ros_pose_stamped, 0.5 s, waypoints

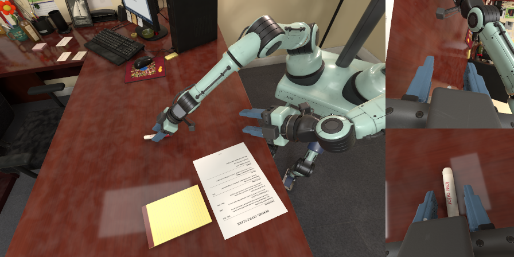R 541 -468 26, 48 -51 -72, -72 -69 0, 42. L 402 -151 189, -2 -89 -45, -24 -43 87, 47. Camera 761 -17 654, -42 -43 -80, -62 78 -10
right_pose: {position: {x: 0.5412, y: -0.4684, z: 0.0256}, orientation: {x: 0.851, y: -0.365, z: 0.347, w: 0.149}}
right_gripper: {position: 0.0423}
left_pose: {position: {x: 0.4021, y: -0.1514, z: 0.1888}, orientation: {x: 0.845, y: -0.111, z: 0.054, w: 0.520}}
left_gripper: {position: 0.0469}

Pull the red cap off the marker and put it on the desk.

right_pose: {position: {x: 0.5466, y: -0.4743, z: 0.0183}, orientation: {x: 0.849, y: -0.365, z: 0.351, w: 0.149}}
right_gripper: {position: 0.0393}
left_pose: {position: {x: 0.4023, y: -0.1513, z: 0.1885}, orientation: {x: 0.845, y: -0.111, z: 0.054, w: 0.520}}
